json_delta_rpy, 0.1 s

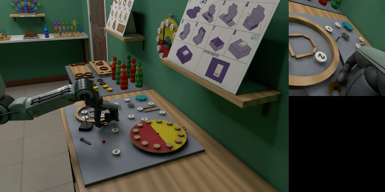R 426 -303 23, 0 0 -100, 99 -10 0, 10, tips 22 35 129, 24 75 131, 8 52 80, -13 49 72. Base. Camera -303 -932 610, 79 45 -42, 51 -86 2

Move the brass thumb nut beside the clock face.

{"arm": {"position": {"x": 0.1, "y": -0.1, "z": 6.1}, "grip": 0.00, "thumb": {"thumb_x": 0.2, "thumb_y": 1.2, "thumb_z": -0.5}, "index": {"index_x": 0.4, "index_y": -1.1, "index_z": -0.3}}}
